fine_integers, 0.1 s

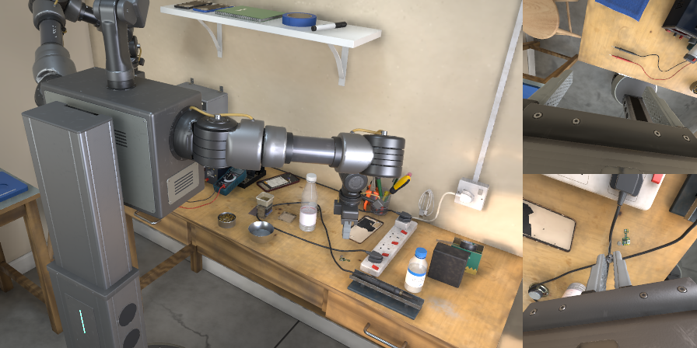R 462 -464 82, 5 1 -100, -91 -41 -5, 12. L 479 413 320, 0 0 -100, 0 -100 0, 110. Base. Camera -728 -837 950, 76 44 -48, 51 -86 3
46156,-46362,8182,-26094,16833,-651,1211,47894,41314,31979,31414,4,-7,11000,0,0,0

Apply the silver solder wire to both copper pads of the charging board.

43619,-47566,10244,-24412,18770,-1058,1024,47896,41357,31961,31414,4,-1,11000,1,0,6
